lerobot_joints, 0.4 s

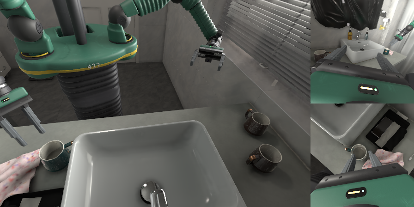R joints 26 16 3 134 63 21 66, 455 -271 161, 43 17 -89, 52 -85 9, 47. L joints 78 63 28 80 50 88 41, 471 432 246, 58 -81 -7, -81 -58 -8, 110. Torso joints 653. Camera 899 -118 610, -60 41 -69, 52 85 6
{"right_j1.pos": 26.5, "right_j2.pos": 15.8, "right_j3.pos": 3.4, "right_j4.pos": 134.0, "right_j5.pos": 62.7, "right_j6.pos": 20.7, "right_j7.pos": 66.5, "right_grip.pos": 43, "left_j1.pos": 77.5, "left_j2.pos": 63.5, "left_j3.pos": 27.8, "left_j4.pos": 79.9, "left_j5.pos": 50.1, "left_j6.pos": 88.5, "left_j7.pos": 41.0, "left_grip.pos": 100, "t1.pos": 652.8}

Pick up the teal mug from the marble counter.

{"right_j1.pos": 27.5, "right_j2.pos": 22.0, "right_j3.pos": 7.6, "right_j4.pos": 132.1, "right_j5.pos": 70.8, "right_j6.pos": 14.8, "right_j7.pos": 60.3, "right_grip.pos": 43, "left_j1.pos": 77.6, "left_j2.pos": 63.5, "left_j3.pos": 27.8, "left_j4.pos": 79.9, "left_j5.pos": 50.0, "left_j6.pos": 88.6, "left_j7.pos": 40.9, "left_grip.pos": 100, "t1.pos": 652.8}
